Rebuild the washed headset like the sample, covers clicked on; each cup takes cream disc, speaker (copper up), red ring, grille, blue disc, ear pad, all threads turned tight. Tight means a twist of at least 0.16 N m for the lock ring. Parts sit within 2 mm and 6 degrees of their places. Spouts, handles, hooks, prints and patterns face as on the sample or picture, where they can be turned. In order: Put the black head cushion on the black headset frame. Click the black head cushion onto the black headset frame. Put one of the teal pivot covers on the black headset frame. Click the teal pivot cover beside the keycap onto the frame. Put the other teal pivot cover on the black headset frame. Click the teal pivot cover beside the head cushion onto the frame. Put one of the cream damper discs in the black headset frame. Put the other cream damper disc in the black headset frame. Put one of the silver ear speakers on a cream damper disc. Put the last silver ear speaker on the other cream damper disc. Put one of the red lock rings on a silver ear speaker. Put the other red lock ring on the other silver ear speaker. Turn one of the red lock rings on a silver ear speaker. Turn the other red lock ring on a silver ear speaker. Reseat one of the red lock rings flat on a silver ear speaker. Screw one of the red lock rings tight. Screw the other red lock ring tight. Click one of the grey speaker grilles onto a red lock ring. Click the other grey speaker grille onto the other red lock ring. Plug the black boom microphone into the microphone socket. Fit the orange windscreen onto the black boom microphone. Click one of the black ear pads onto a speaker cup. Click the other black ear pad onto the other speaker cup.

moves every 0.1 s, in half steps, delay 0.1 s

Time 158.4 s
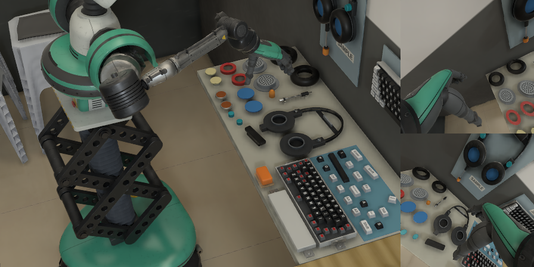C542 R524753592499600499590501543096t515488623i521606624m504606625r487607622l472604602e437713529 L509738698500600500410500457096t515512623i521394624m504394625r487393622l472396602e428719743

hold
R498494499 L498492499
R498480499e503498492 L497480498e508508493
R498462499501500498500e507488488 L497462498501500498500e511504488
R498448499e510476487 L497450498e508492483
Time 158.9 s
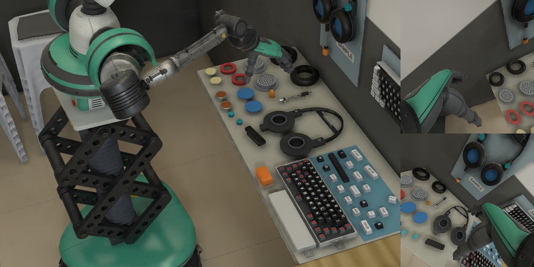C542 R524750592499600500590501543096t515488623i521606624m504606625r487607622l472604602e437713528 L509735698500600499410500457096t515512623i521394624m504394625r487393622l472396602e429720742

R496444499e512472491 L496444499e507482480
R497448500e512472494 L497448500e505480481
R500456500e509472494 L502456501e502478484
R502458501e509470494 L503460502e501476486
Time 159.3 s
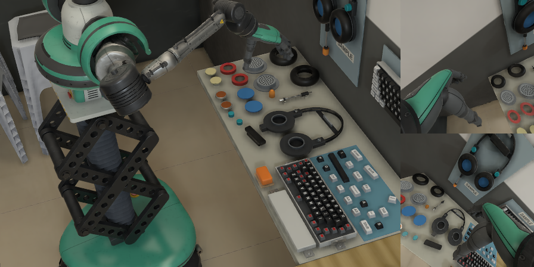C542 R523739591500600500590500543096t515488623i521606624m504606625r487607622l472604602e439708526 L508723698501600500410501457096t515512623i521394624m504394625r487393622l472396602e430717739

R502458501e508468496 L502460501e501474486
R502460501e508468496 L500462500e501476486
R500460500e508468496 L500462500e503478482
R500462500e507464498 L502464501e503482482
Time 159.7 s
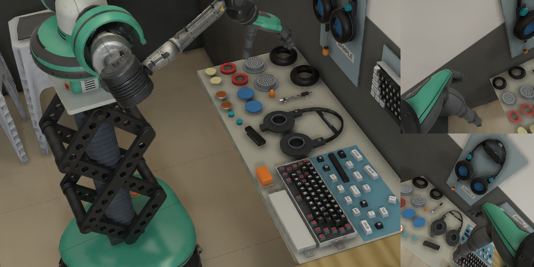C542 R524731591500600500590500544096t515488623i521606624m504606625r487607622l472604602e441701525 L509715698501600500410501456096t515512623i521394624m504394625r487393622l472396602e430711735

R502474501e504466498 L503476500499500502500e503490482
R502492501499500502500e503482500 Le505506486
L502502501
hold
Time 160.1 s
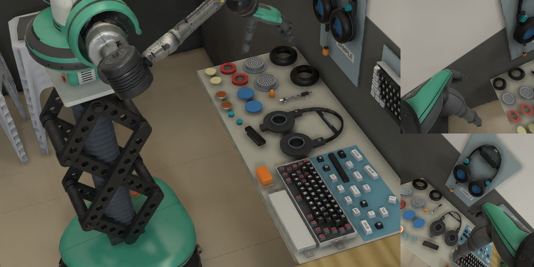C542 R524727592499600499590501544096t515488623i521606624m504606625r487607622l472604602e441695525 L509711698500600499410500456096t515512623i521394624m504394625r487393622l472396602e431709732

hold
hold
hold
Rr500499500
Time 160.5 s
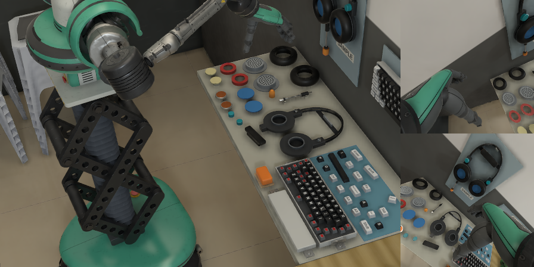C542 R524727592499600499590501544096t515488623i521606624m504606625r487607622l472604602e442695525 L509711698500600499410500456096t515512623i521394624m504394625r487393622l472396602e431710732

Ri501500500m501500500r500480501l501492504
Ri502500500m502500500r501448487l503463506
Ri502500500r502438457l507439486 L500498500
Rr502459447l506447460
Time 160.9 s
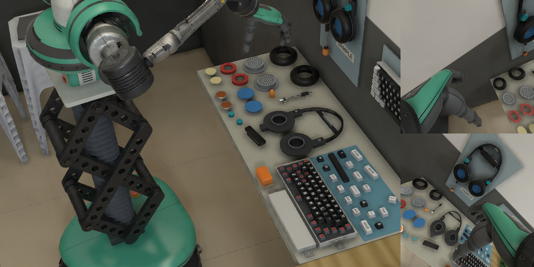C542 R524727592499600499590501544096t515488623i523605624m506606625r488554607l475565607e442695525 L510711698500600499410500456096t515512623i521394624m504394625r487393622l472396602e431710732

Rr502486461l505474456
Rr501498487l501496474
Rr500500498l500500492
Rr500500498l500500498
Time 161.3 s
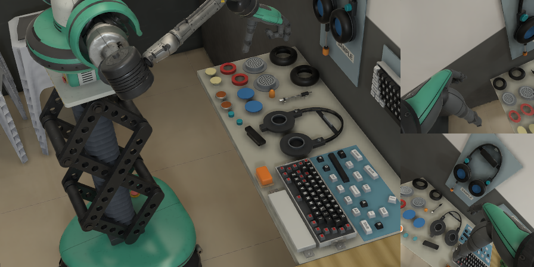C542 R524726592499600499590501544096t515488623i523606624m506606625r490540569l479539564e442695525 L509711698500600499410500456096t515512623i521394624m504394625r487393622l472396602e431710732

Rr500501497l500500498 Lr500502500
Rr500500498 Li501500500m501500500r500520501l501508504
Rr500500499l500500498 Li502500500r501552487l503537506
Rr500500499l500500498 Li502500500m502500500r502562457l507561486
Lr502541447l506553460
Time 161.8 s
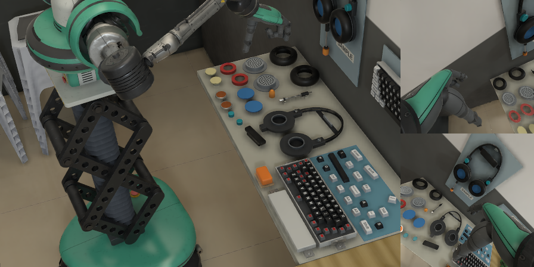C542 R524726592499600499590501544096t515488623i523606624m506606625r490540567l479539562e442695525 L509711698500600499410500456096t515512623i522395624m505394625r488418621l473409608e431710732

Lr502514461l505526456
Lr501501487l501504474
Lr500500498l500500492
R499502504t500503501i500494501m500497500 L497502500t500498501i501506501m500503500r500500497l500500495
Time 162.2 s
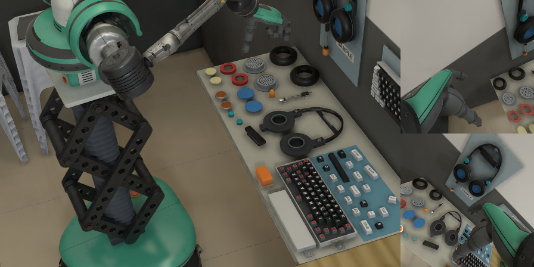C542 R524726592499600499590501544096t515488623i523606624m506606625r490540566l478539560e442695525 L509711698500600499410500456096t515512623i523394624m506394625r490460569l479461565e431710732

R492512517t500508501i500489501m500492500 L490514503500504500500t500492501i501511501m500508500e487510518
R483526535500498500500t500512501i501486501m500488500 L480534507500510500500t500489501i500514501m500512500e477514533
R473546562500494500500t500512500i501488500m500488500 L462562514500516500500t500488501i500512500m500512500e457542553
R463562585501492498500t500511500i500489500m500488500 L447586520500522500500t500488500i500511500m500512500e444564561
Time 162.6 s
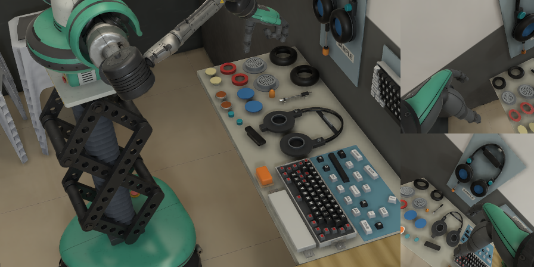C542 R522730596499600499590501544081t515498624i524592626m506596625r490540566l478539560e444696525 L507716699500600500408500461082t515503624i524408626m506404625r490460566l479461560e427714738

R457568596501492498500t500512500i500489500m501488500 L440598520500526500500t500488500i500511500m500512500
R456572597500492500500t500514500i500488500m501488500 L438602518499526502500t500488500i500512500m500512500
R457572596500490500500t500512500i500488500m500488500 L438602518499526502500t500488500i500512500m500512500
R457572596501490498500t500511500i500490500m500488500 L440600520502526501500t500489500i500512500m500512500
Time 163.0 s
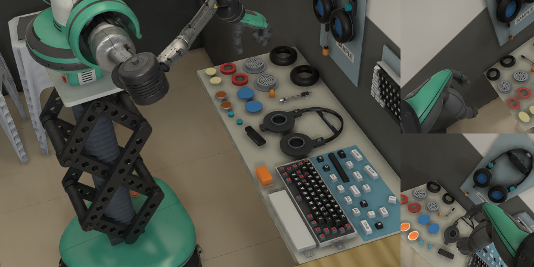C542 R514743614499600499587501549056t515511624i524580626m507583625r490540566l478539560e452704528 L496733703501600500403501476057t515490624i524420626m506417625r490460566l479461560e416726747

R457572596501492498500t500509500m500493500 L438600518502526501500t500490500i500506500m500512500
R456572597500492500500t500502500i500497500m500495500 L437600520499526502500t500491500i500505500m500505500
R456572597500492500500t500503500m500497500e549600577 L437602520499526502500t500497500m500504500
R458572599500492500500t500503499i500497499m500498499l500500499 L440600520500526500500t500496500
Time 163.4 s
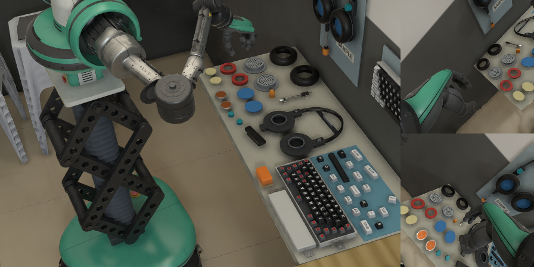C542 R506759634499600499584501555034t515522624i524570626m506572625r490540566l478539560e466728539 L483755707500600500400500494032t515477625i524431626m506431625r490460566l479461560e396737756

R458572599501490498500t501515497i499492498m500493498r500500498l501501498 L444592518500524500500t500493498i499504499m500505499r500500499l500499499
R457570596501490498500t500501500i500499500m500499500r499500500l501500500 L451578515499520502500t500498500i500500499m500501500r500499500
R460566590501492498500t501509498i499497499m500495499r500500499l500500499 L464556511499514502500i500499500
R465560579500494500500t499494501i500505501m500503501r500500501l500500501 L480534507500510500500r500500501
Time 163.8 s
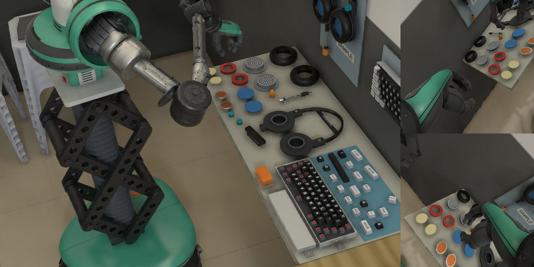C542 R497774654500600500580500560020t516530623i523565624m506567624r490540565l479539559e473746557 L471774710500600500401500511022t515472624i523435625m506434625r490460565l479461559e376740759

R474544558502496501500 L490516503
R483526535502496501500i501504501m500503501 L497506500
R494512515t500497501
hold
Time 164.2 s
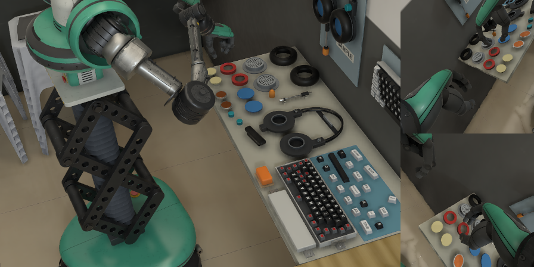C542 R491784668499600500577501563029t515525624i524569625m506569625r490540566l479539560e473755569 L468779711500600500401500516026t515474625i524432625m506433625r490460566l478460559e372739760

hold
hold
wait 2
B500494498
B501485494
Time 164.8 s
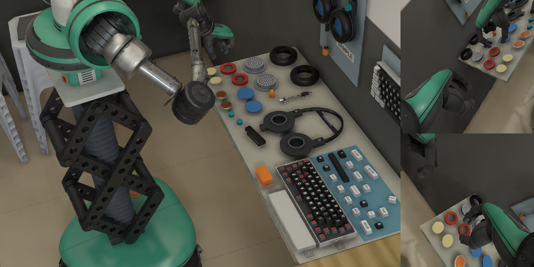C542 R491784668499600500577501564030t515524624i524569625m506569625r490540566l479539560e473755569 L468779711500600500401500516026t515474625i524432625m506433625r490460566l478460559e372739760

B502473490
B502463486
B502454483
B502447481
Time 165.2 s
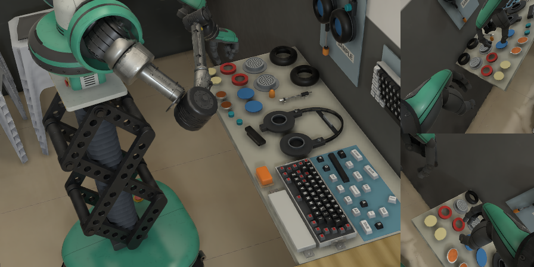C542 R496784657500600499579501562030t515524624i524569625m506569625r490540566l479539560e476755558 L475779702501600500402501518026t515474625i524432625m506433625r490460566l478460559e380739752

B503443479
B503441478
B503441478
B502442479
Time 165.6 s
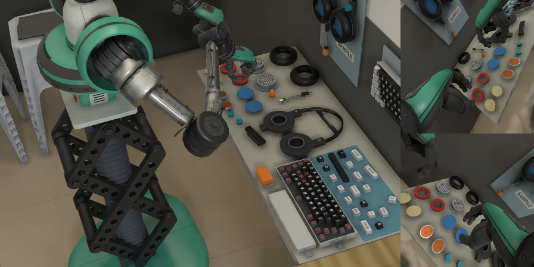C542 R508784629499600500582500557030t515524624i524569625m506569625r490540566l479539560e482755532 L490779675500600500403500524026t515474625i524432625m506433625r490460566l478460559e397739731

B502447480
B502454483
B502463486
B501472490
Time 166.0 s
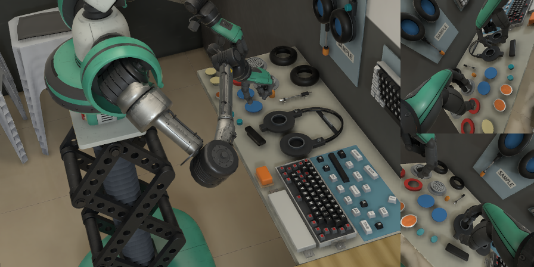C542 R518784602499600500585500552030t515524624i524569625m506569625r490540566l479539560e486755507 L502778648500600500404500530026t515474625i524432625m506433625r490460566l479460559e413739711

R497498508498500499500 B501483494
hold
hold
hold
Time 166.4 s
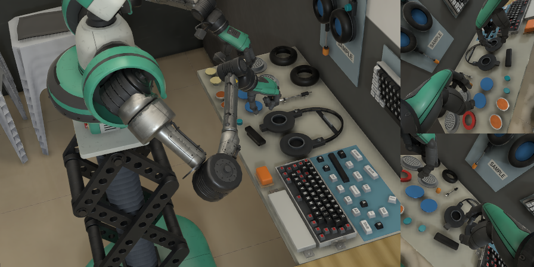C542 R521784592500600500586500550030t515524624i524569625m506569625r490540566l479539560e487755498 L506778639500600500405500531026t515474625i524432625m506433625r490460566l479460559e419739703

hold
hold
hold
hold
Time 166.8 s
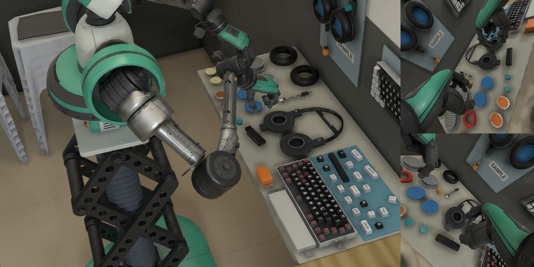C542 R521784593500600500586500550030t515524624i524569625m506569625r490540566l479539560e487755499 L506779640500600500405500531026t515474625i524432625m506433625r490460566l479460559e418739703

hold
R499500502
hold
hold
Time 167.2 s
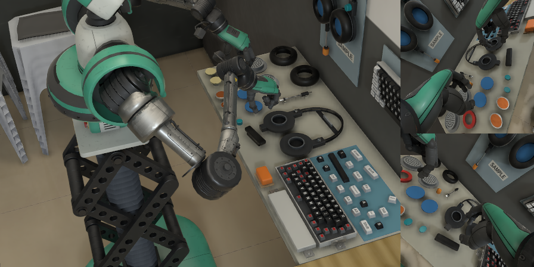C542 R521784593500600500586500550030t515524624i524569625m506569625r490540566l479539560e487755498 L506779640500600500405500531026t515474625i524432625m506433625r490460566l479460559e418739703

R492492494
R481482488
R474508485
R469556484499498502500
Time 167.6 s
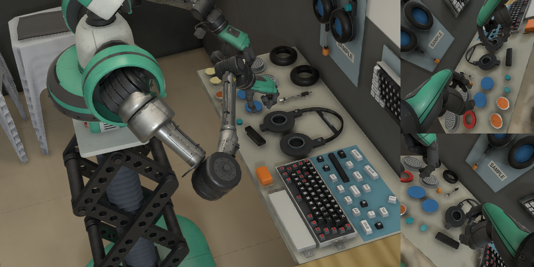C542 R518782592500600500586500550030t515524624i524569625m506569625r490540566l479539560e486754496 L506779640500600500405500531026t515474625i524432625m506433625r490460566l479460559e418739703

R475586486
R488588493
R498566499
R500536500
